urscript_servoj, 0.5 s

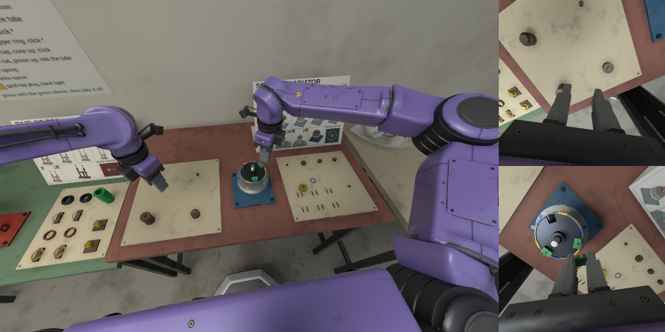R joints 115 37 71 102 78 101 -25, 486 -122 171, 0 -1 -100, 81 -58 0, 18. L joints 150 45 35 120 -34 -82 -146, 425 215 176, 0 0 -100, -62 -78 0, 34. Torso joints 703. Base. Head -9 53. Camera 124 -11 605, 60 -9 -80, -15 -99 0
servoj([2.0108, 0.6449, 1.2439, 1.7816, 1.3579, 1.7546, -0.4294]) # right
rq_move(205) # right
servoj([2.6263, 0.7915, 0.6110, 2.1031, -0.5943, -1.4332, -2.5447]) # left
rq_move(162) # left
set_torso([0.703])
set_base([0.000, 0.000, 0.0000])
set_head([-0.1499, 0.9189])

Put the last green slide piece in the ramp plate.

servoj([1.9258, 0.4328, 1.3067, 1.6599, 1.3582, 1.7250, -0.4224]) # right
rq_move(254) # right
servoj([2.6250, 0.7891, 0.6126, 2.1032, -0.5939, -1.4314, -2.5435]) # left
